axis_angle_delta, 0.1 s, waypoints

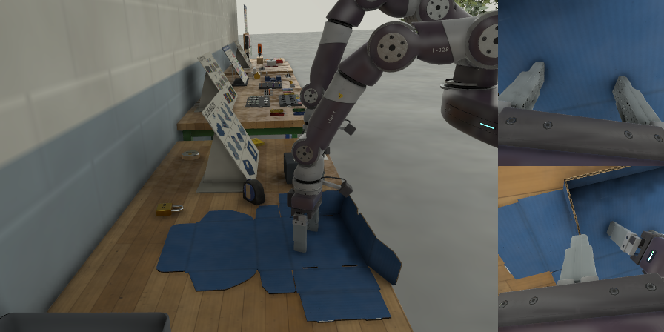R 459 -121 108, -3 20 -98, -1 98 20, 0. L 508 10 15, 1 0 -100, 41 91 0, 94. Base. Camera 629 848 505, 1 -94 -34, -100 0 -4

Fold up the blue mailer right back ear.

right position: 2.3 -2.1 0.6; rotation: -0.96 -0.26 0.07 1.9
left position: -0.4 0.2 -1.2; rotation: 0.03 0.83 -0.55 1.0
base: 0.1 0.0 -0.1
